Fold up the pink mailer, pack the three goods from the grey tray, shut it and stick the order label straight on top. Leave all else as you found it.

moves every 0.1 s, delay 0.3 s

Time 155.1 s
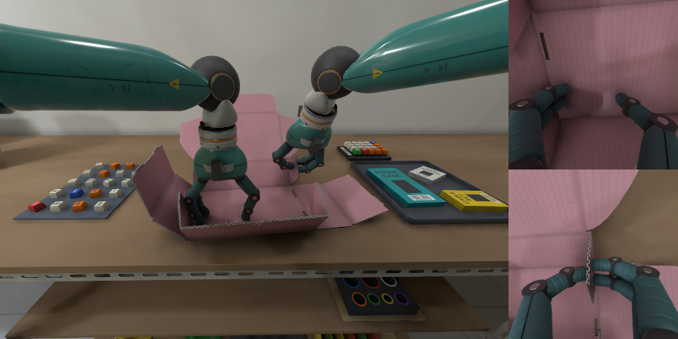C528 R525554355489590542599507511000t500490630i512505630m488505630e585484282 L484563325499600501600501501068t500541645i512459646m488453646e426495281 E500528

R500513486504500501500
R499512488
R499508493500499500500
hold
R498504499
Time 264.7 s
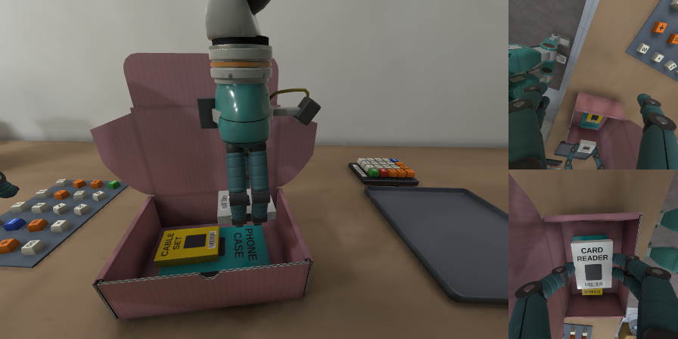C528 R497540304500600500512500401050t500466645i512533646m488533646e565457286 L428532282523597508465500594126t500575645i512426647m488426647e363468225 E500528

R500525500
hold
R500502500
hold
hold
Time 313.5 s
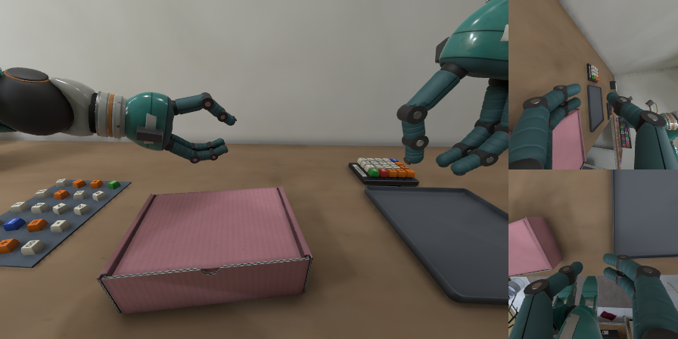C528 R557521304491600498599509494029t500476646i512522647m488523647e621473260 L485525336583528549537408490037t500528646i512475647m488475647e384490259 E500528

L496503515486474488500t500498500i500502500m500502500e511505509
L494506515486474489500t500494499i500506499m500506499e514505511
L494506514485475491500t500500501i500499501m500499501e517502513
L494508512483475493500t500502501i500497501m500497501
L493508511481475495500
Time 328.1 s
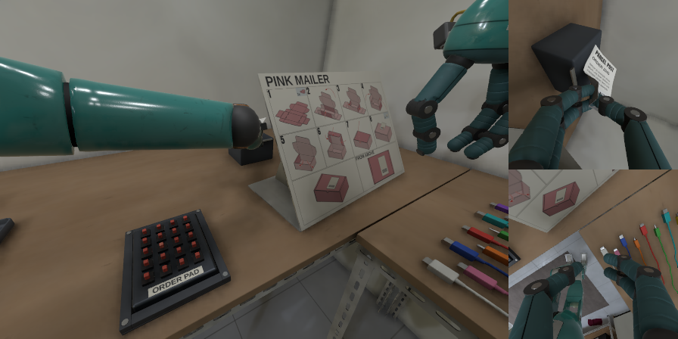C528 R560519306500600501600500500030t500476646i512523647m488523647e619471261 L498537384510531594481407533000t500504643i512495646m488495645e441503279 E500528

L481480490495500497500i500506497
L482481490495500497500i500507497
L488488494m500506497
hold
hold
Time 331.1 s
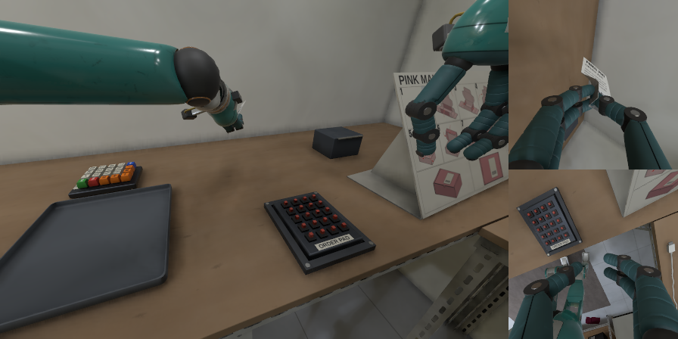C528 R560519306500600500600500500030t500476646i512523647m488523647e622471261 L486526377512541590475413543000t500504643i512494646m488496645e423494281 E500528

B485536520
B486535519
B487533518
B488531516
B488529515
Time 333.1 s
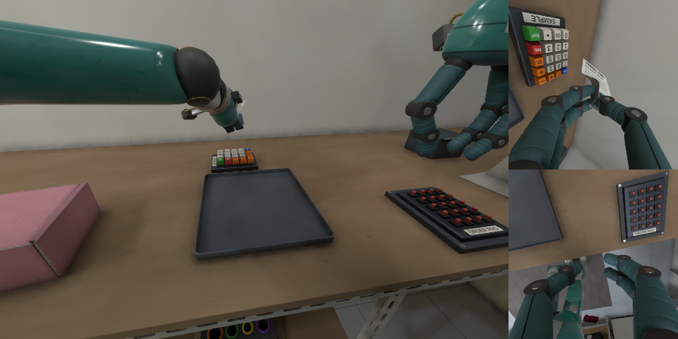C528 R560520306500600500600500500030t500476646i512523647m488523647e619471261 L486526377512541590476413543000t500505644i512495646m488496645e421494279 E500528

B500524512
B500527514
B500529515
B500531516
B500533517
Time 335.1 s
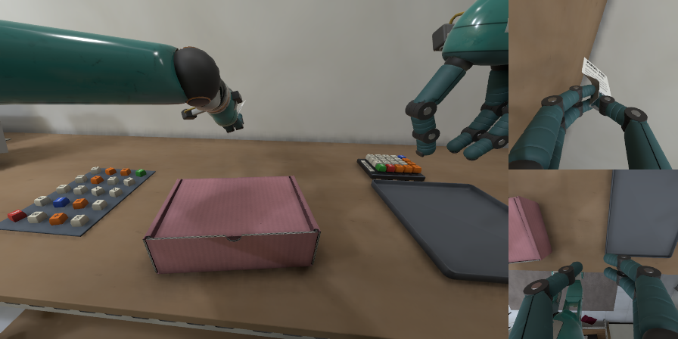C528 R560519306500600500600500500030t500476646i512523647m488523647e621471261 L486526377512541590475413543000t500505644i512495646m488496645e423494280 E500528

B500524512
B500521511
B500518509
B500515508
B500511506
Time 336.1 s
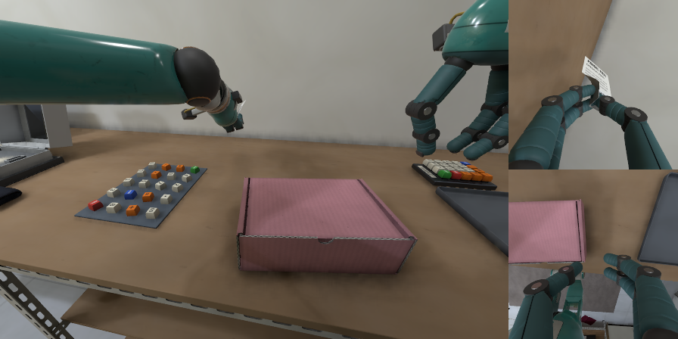C528 R560519306500600500600500500030t500476646i512523647m488523647e619471261 L486526377512541590475413543000t500505644i512495646m488496645e421494279 E500528

hold
hold
R494495507 L506487488500505505500
R489496515499500499500 L513482475498511510500
R486500519498500498500 L514486470497513512500t500495498i500507497
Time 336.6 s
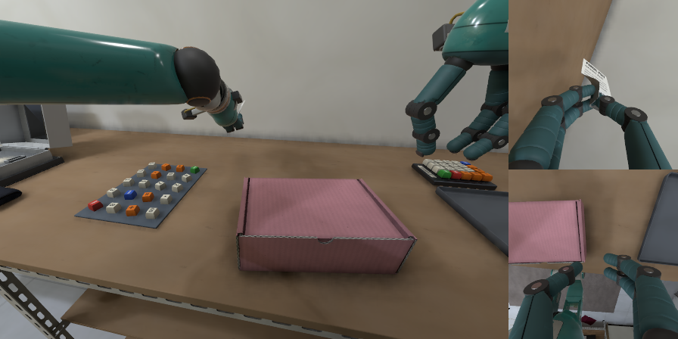C528 R560519306500600500600500500030t500476646i512523647m488523647e619471261 L486526377512541590475413543000t500505644i512495646m488496645e420494279 E500528

R486504518497501498500 L514493470496512512500i500506497m500506497
R487503518497501499500 L515493470496512512500
R488503518498500499500 L516492470496513512500t500494497i500507496m500508496
R487504518498500499500 L515493470496513512500t500495498i500506497m500506497
R486504518497500499500 L515494470496512512500i500507497m500507497
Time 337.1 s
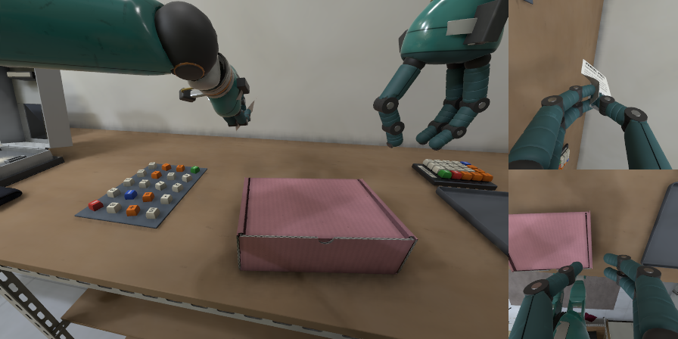C528 R554519314502600497600498499030t500476646i512523647m488523647e611472269 L493520364521548585500413549000t500505644i512495646m488496645e415486280 E500528

R486504518497500498500e476495514 L515496470495512512500i500506498m500506497
R488503517498500498500e479490512 L516497470495513512500i500506497
R493501511e487492507 L517498467496513512500
L518499464496512512500
L519500463496512512500
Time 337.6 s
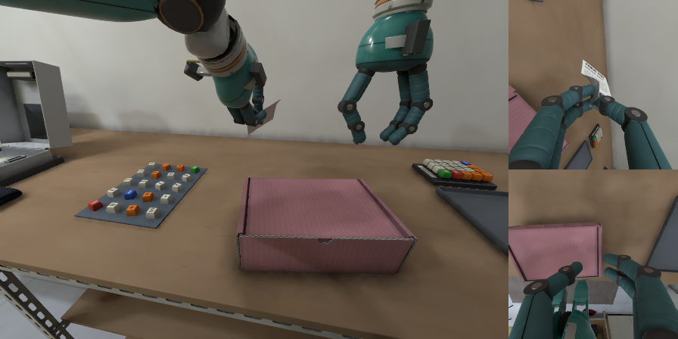C528 R547521324504600491600496499030t500476646i512523647m488523647e599472277 L501518347527560575531421552000t500505644i512495646m488496645e415475281 E500528

L520502464496513512500
L519505464496513513500
L519505464496512512500
L519505463495512512500
L518505465495512511500
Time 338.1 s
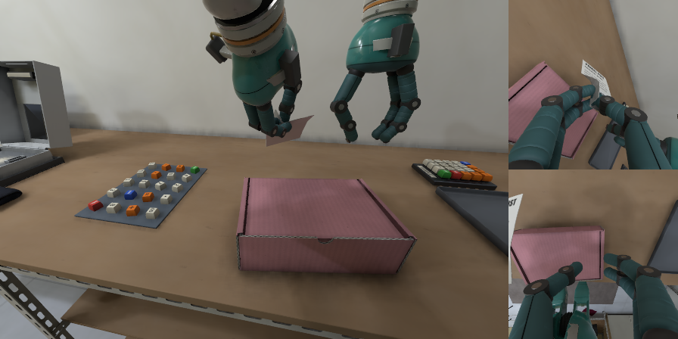C528 R545521326505599491600495499030t500476646i512523647m488523647e596470279 L511518327528572564560435547000t500505644i512495646m488496645e421467284 E500528

L511502479497507507500
L504501493
hold
L499500501500500500500
hold
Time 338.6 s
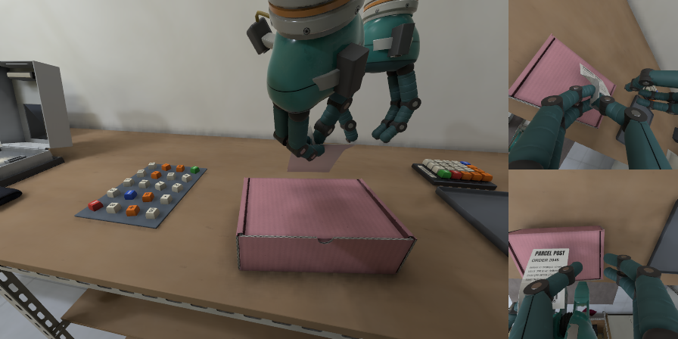C528 R545521326505599491600495499030t500476646i512523647m488523647e596470279 L519521312525581554578450538000t500505644i512495646m488496645e432461286 E500528

hold
hold
R492503500499500500500 L501508500500499500500
R484505499 L502516500500497500500
R480506499499500500500 L502520500499497500500
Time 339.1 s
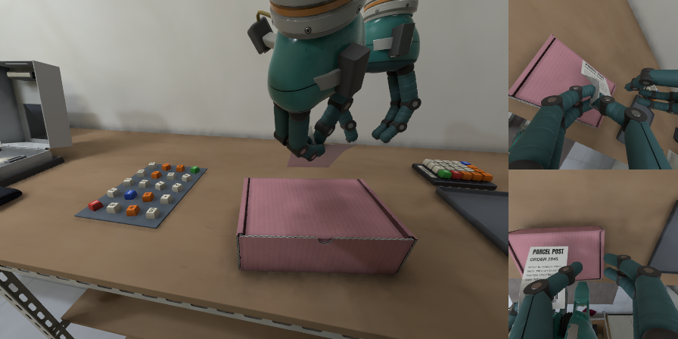C528 R545521326505599491600495499030t500476646i512523647m488523647e596470279 L519521312525581554578450538000t500505644i512495646m488496645e432461286 E500528

R481505499499500500500 L502519499499497499500
R481507499 L501517496
R480509500 L500515494500499500500
R479509500 L500513492
R480510500 L500513492
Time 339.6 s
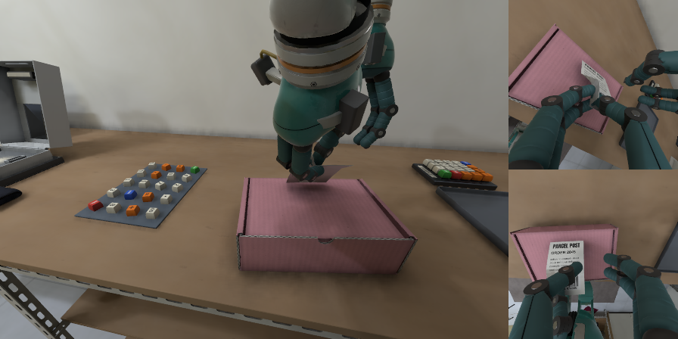C528 R537524325505599489600495499030t500476646i512523647m488523647e590472281 L520529312523581554576450542000t500505644i512495646m488496645e434466286 E500528

R483512500 L499512492
R487513500 L500512493
R489514500 L500512494
R490513500 L500512495
R493508500 L500507497
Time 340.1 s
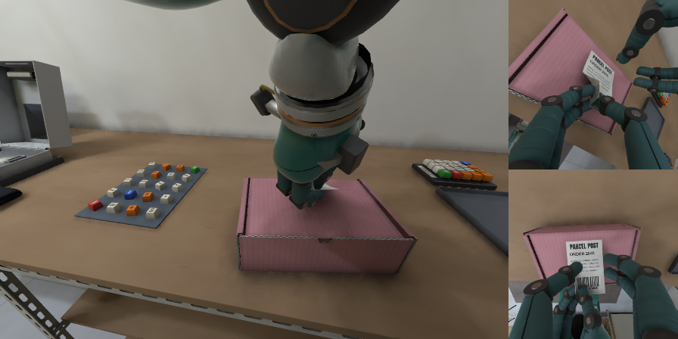C528 R527530325505599489600495499030t500476646i512523647m488523647e582475284 L520536308523581554576450543000t500505644i512495646m488496645e436471286 E500528

L500502499
hold
hold
hold
L500500500
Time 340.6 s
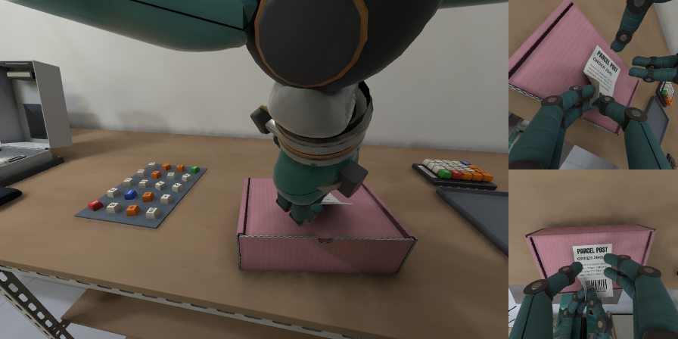C528 R523534325505599489600495499030t500476646i512523647m488523647e579477284 L520540306523581554576450543000t500505644i512495646m488496645e436474286 E500528

hold
hold
hold
hold
L500500499
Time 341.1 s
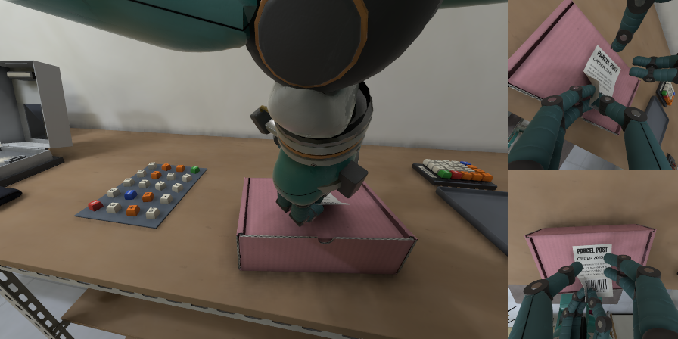C528 R523534325505599489600495499030t500476646i512523647m488523647e579477284 L520540306523581554576450543000t500505644i512495646m488496645e436474286 E500528

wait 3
R500506499
R500512498
R500516497
R500515497
R499515497
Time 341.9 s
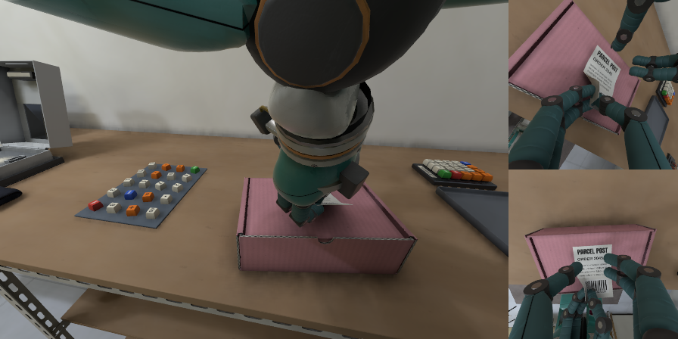C528 R524535325505599489600495499030t500476646i512523647m488523647e579478284 L520540306523581554576450543000t500505644i512495646m488496645e436474286 E500528

R499513497
R500508498
R500503499
hold
hold
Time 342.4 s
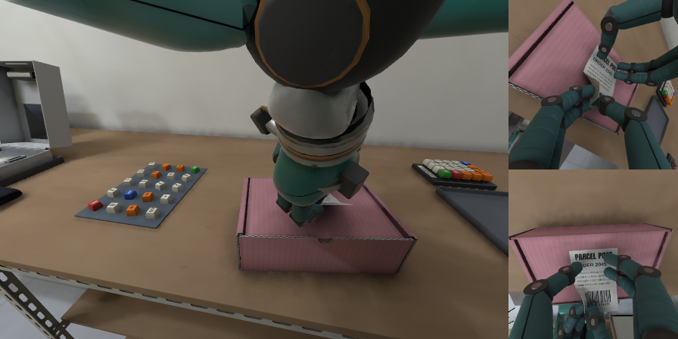C528 R523543324505599489600495499030t500476646i512523647m488523647e579482283 L520540306523581554576450543000t500505644i512495646m488496645e436474286 E500528

R500502500
R500504500 Li500505498m500507496
R500506500
R501507500
R501508500
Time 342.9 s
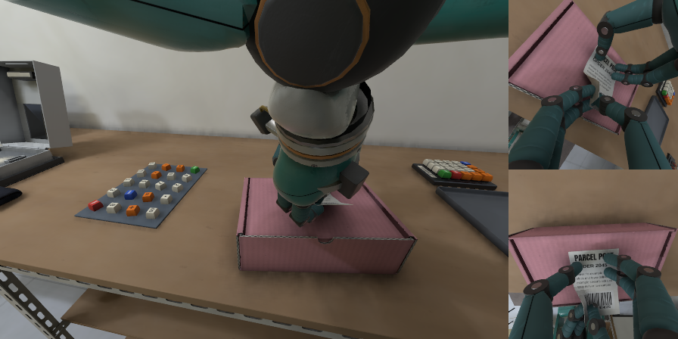C528 R523544323505599489600495499030t500476646i512523647m488523647e579482283 L520540306523581554576450543000t500505644i512495646m488496645e436474286 E500528

hold
R502507500i500499500
Rt500498502
Rt500497502
L500499501
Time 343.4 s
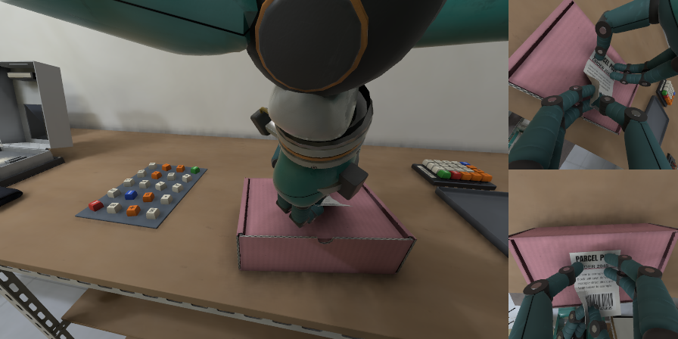C528 R523544324504599489600496499029t500477645i512524647m488523647e579483283 L520540306522581554576450543000t500505644i512495646m488496645e436474286 E500528

Ri500498500
Rt500496502 Lt500497499i500503499m500503498
Lt500501500i500501500m500500501
Lt500502500i500499500m500498500
R502507500t500496502 Lt500503500i500497500m500497500
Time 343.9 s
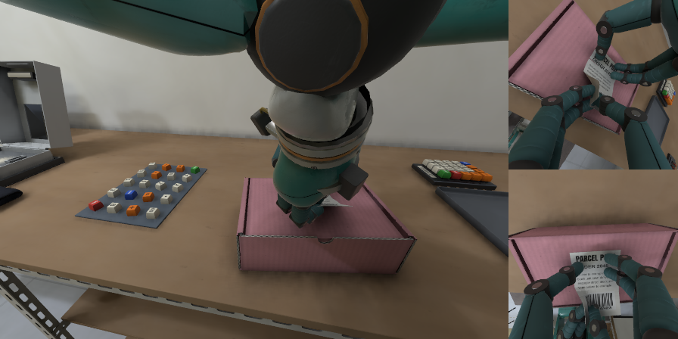C528 R523544324504599489600496499029t500477645i512524647m488523647e579483283 L520540306523581554576451543000t500505644i512495646m488496645e436474286 E500528

Rt500495502 L500500502t500504500i500496500m500496500
Lt500509501i500491500m500490501
Lt500511501i500489500m500484501
Rt500495502 Lm500483501
R501507500t500495502i500501500 Lm500484501
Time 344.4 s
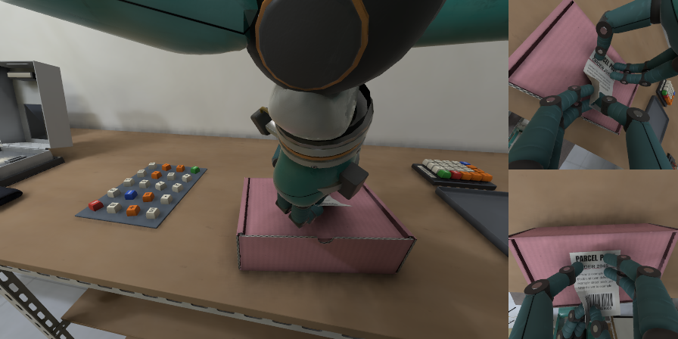C528 R523544324503599489600497499028t500477645i512522647m488523647e579483283 L520540306523581554576450543000t500508644i512492646m488495645e436474286 E500528

Lt500502500m500488501
Lm500491501
Lm500495501
R502507500 L500500501m500498501
Lm500501501
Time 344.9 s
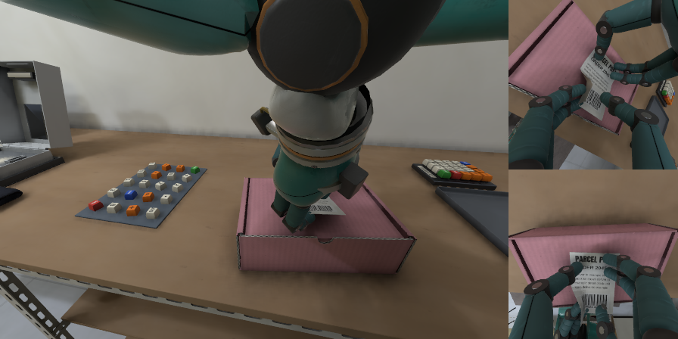C528 R523544324504599490600496499029t500476646i512522646m488523647e579483283 L520540306523581554576450543023t500519645i512481646m488478646e436474286 E500528

Ri500501501 L500500498m500502501
L500500490t500501501m500504501
Rt500495501 L500500483m500504500
L501500478m500504499
L494497482499500499500t500504500i500496500m500499499
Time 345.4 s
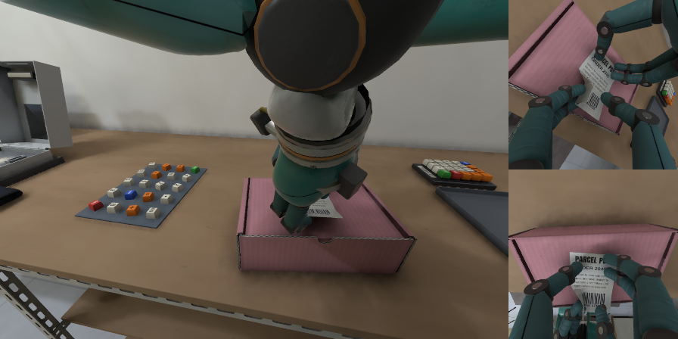C528 R523544324503599489600497499030t500476646i512523646m488523647e580483283 L520540306522581554576450543024t500519645i512481646m488475647e436474286 E500528

L482494491500500497500
L471491500500500494500
Rt500497501 L464490505499500493500m500499500e449498491
Rt500497502 L462489508499500493500
L461490509500500493500
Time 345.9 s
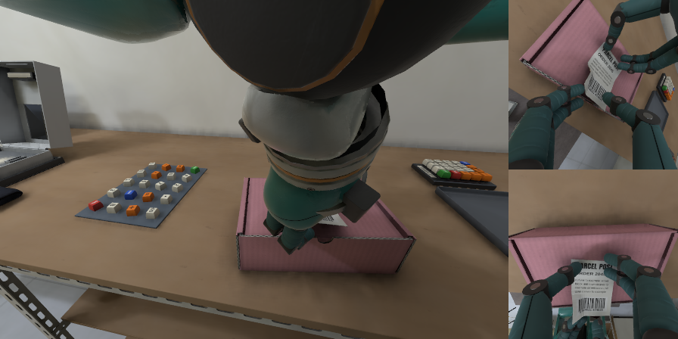C528 R523544324503599490600497499031t500475645i512523647m488523647e579483283 L516539298524580555575449542028t500523646i512479646m488478647e433474286 E500528

L461489509500500492500
L461489508500500492500
L470491507500500494500
L485496504
L497500501
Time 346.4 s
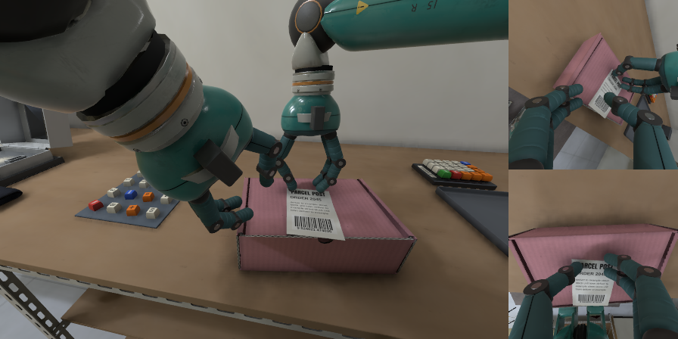C528 R523544324503599490600497499030t500476646i512523647m488523647e580483283 L496533301535577554567439543030t500524646i512477646m488477647e404471277 E500528

R502508500
hold
Rt500497501
hold
R502507499
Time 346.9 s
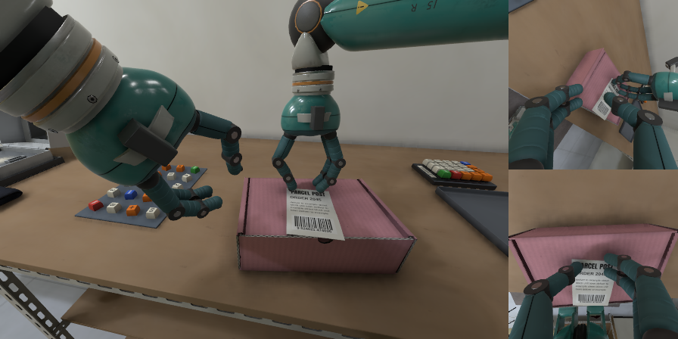C528 R523544324503599490600497499030t500476646i512523647m488523647e579483283 L488531302539574554564436542030t500524646i512477646m488477647e394469271 E500528

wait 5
L500501502
hold
hold
hold
R501500497501501498500 L491497503
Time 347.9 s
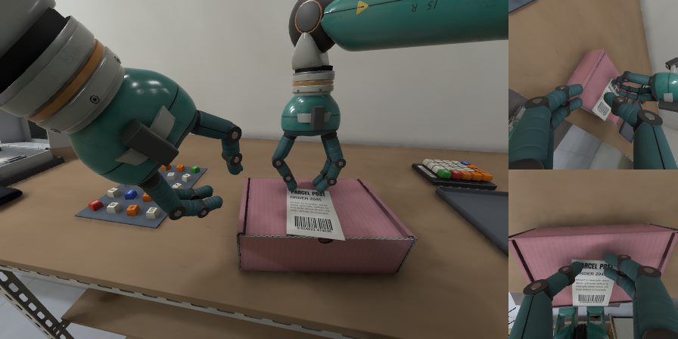C528 R523544324503599490600497499030t500476645i512523647m488523647e580483283 L488531302539574554564436543030t500524646i512477646m488477647e394469271 E500528

R501494494503501498500 L481494505
R499492492509502496500 L476492505
R498493492515503494500t500501499 L477492504
R498498491517504494500t500503499 L477493504
R499500491517504495500 L479494504
R498500491517504495500 L487497503
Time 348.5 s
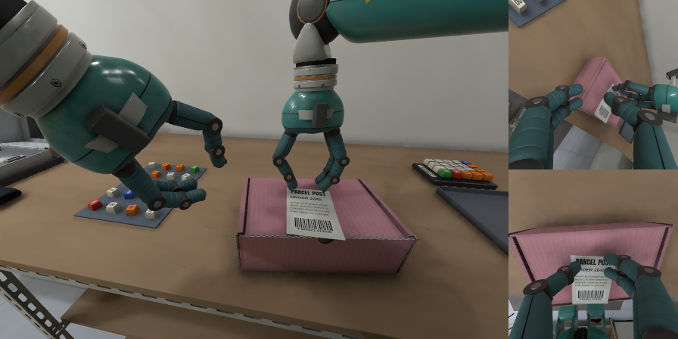C528 R523542322506600496600494497033t500473647i512523647m488523647e582481283 L482528304539575554564436543030t500524646i512477646m488477647e388465266 E500528

R498499491517504494500
R498500491517504494500
R498500491517504494500 L500501500
R497500491517504495500
R497501491517504495500e484499504
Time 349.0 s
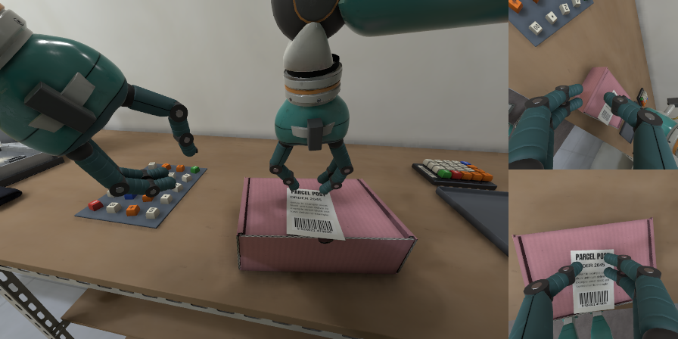C528 R523541318518594527598485486030t500476646i512523647m488523647e584479282 L474526305539574554564436543030t500524646i512477646m488477647e381460259 E500528

R498502492517505494500e479493506
R498503493516504494500e477491506
R499508495510502497500e483495504
R499511497e491498502
R500508499
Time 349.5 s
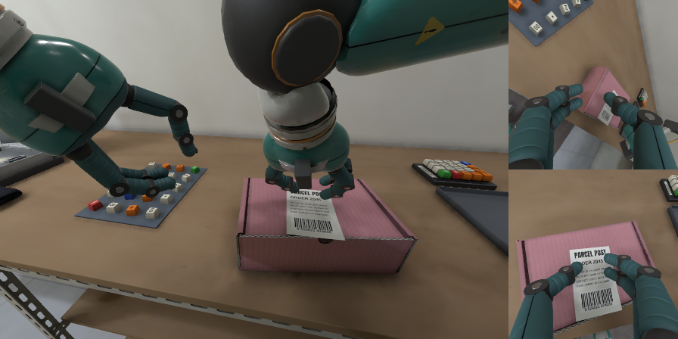C528 R522540314529580552595482474030t500476646i512523647m488523647e577478284 L474526305539574554564436543030t500524646i512477646m488477647e381460259 E500528

hold
L500500500
hold
hold
hold
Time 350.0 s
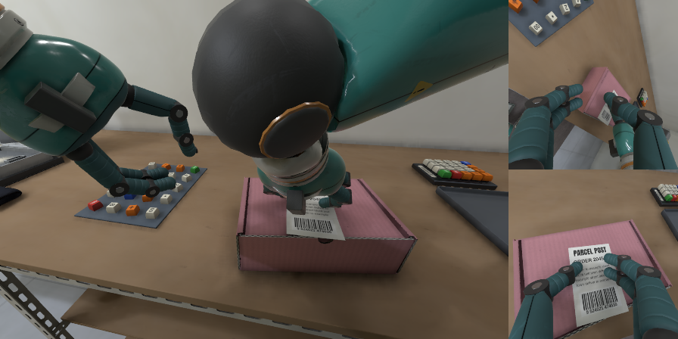C528 R522543313534572560593482469030t500476646i512523647m488523647e572477286 L474526305539575554564436543030t500524646i512477646m488477647e381460259 E500528

hold
R500501500
R500502500
R500502500
R500502500
R500502500
R500503500
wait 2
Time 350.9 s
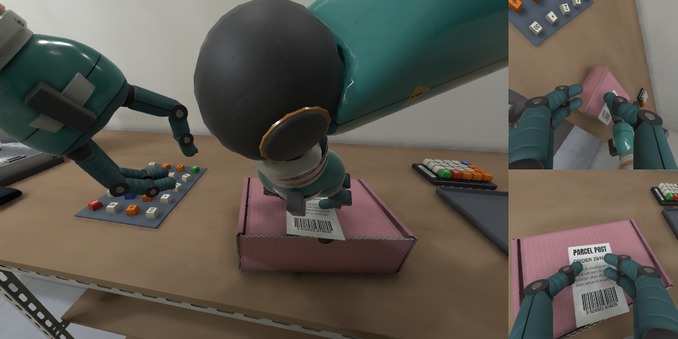C528 R522544313534572560593482469030t500476646i512523647m488523647e572477285 L474526305539575554564436543030t500524646i512477646m488477647e381460259 E500528

R501502500t500499500
R502502502499498499500
R503502504499497499500
R503502505500496500500t500498501
R503502506500496500500
R503501506500497499500
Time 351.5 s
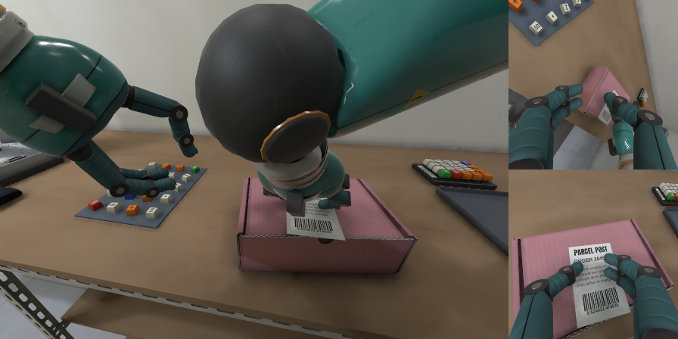C528 R522544313533572561594482470029t500477645i512523647m488523647e572477286 L474526305539575554564436543030t500524646i512477646m488477647e381460259 E500528

R503502505500497499500t500497501
R503502506500496499500
R503502506499496500500
R503502506499497500500t500496501
R502502505500498499500
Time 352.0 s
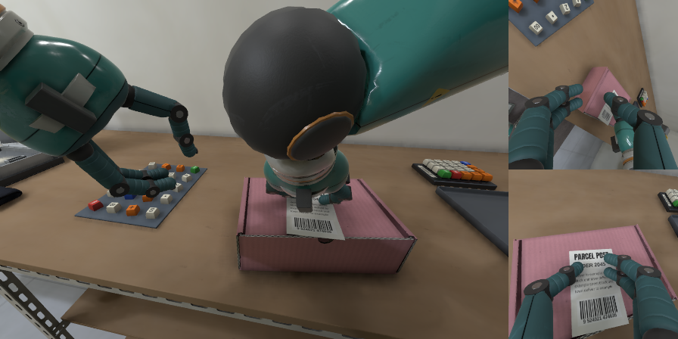C528 R523544315529572563595482476029t500477645i512523647m488523647e575476285 L474526305539575554564436543030t500524646i512477646m488477647e381460259 E500528

R501502503500499499500
hold
R501501501t500496502
hold
hold
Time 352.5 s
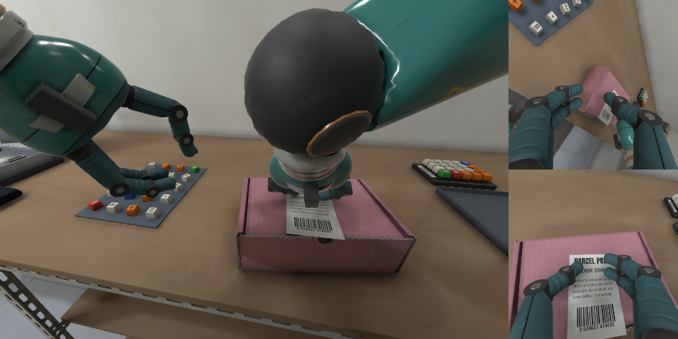C528 R523544317526572564597482481029t500477645i512523647m488523647e577475285 L474526305539575554564436543030t500524646i512477646m488477647e381460259 E500528

R501502501
Rt500496501
hold
R500498500498500501500t500488500i500507499m500508500 L500501500
R501493499495500502500t500477499i500516499m500516500
R501492499491501503500t500475499i500519500m500519500
R500494497487501505500t500488499i500514500
R500497496485501506500t500498500m500507500
R501498496484501507500t500503500
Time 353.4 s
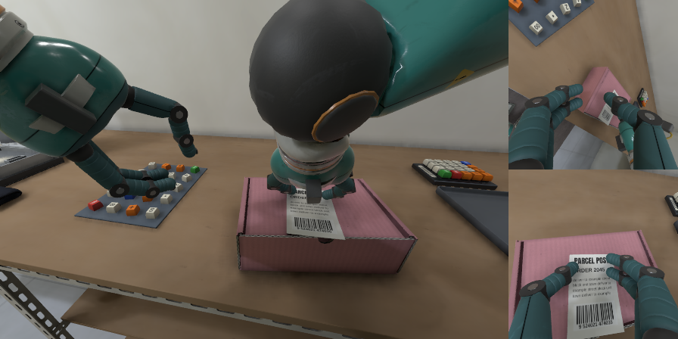C528 R524543317525575562597483482047t500465646i512529647m488530647e579473285 L474526305539575554564436543030t500524646i512477646m488477647e381461259 E500528

R501498496483501507500t500503500
R500498496483501507500
R500499496483500507500
R500499496483500507500
R500499496483501507500
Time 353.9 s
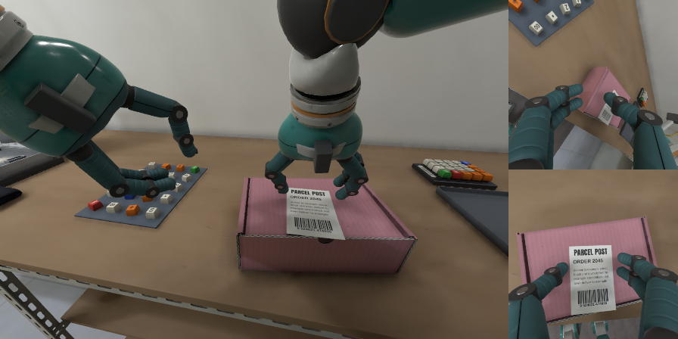C528 R523541314516591538598489484071t500455645i512543647m488542647e586470283 L474526305539575554564436543030t500524646i512477646m488477647e381461259 E500528

R500500497484501507500
R501503497487501506500
R501507497491501504500
R500507499
R499504499499500500500
